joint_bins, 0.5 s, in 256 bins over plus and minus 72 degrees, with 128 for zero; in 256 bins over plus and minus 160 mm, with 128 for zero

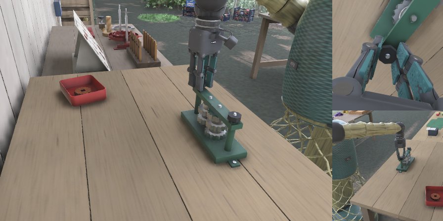R joints 119 4 75 97 -62 -75 141, 600 239 129, 0 0 -100, 82 57 0, 27. Torso joints 519. Base. Camera 742 909 418, -6 -86 -50, -100 4 4

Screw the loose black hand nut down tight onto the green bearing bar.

128 128 128 128 128 128 129 95 128 128 128 128
